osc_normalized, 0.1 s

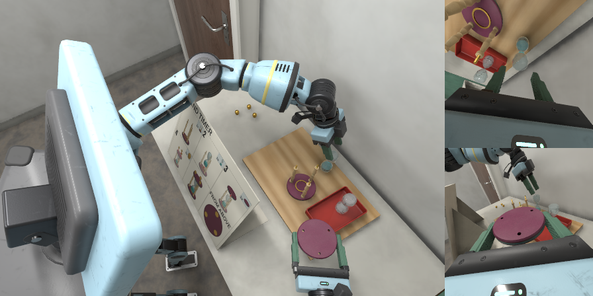R 580 -10 176, 16 98 -14, 99 -17 -1, 95. L 707 251 149, 32 -28 -91, 65 76 0, 54. Base. Camera 402 -124 886, -4 50 -86, 99 -9 -10

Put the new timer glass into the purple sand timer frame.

[0.000, 0.000, 0.000, 0.000, 0.000, 0.000, -0.53, 0.006, 0.001, -0.044, 0.000, 0.000, 0.000, 0.03, 0.000, 0.000, 0.000]
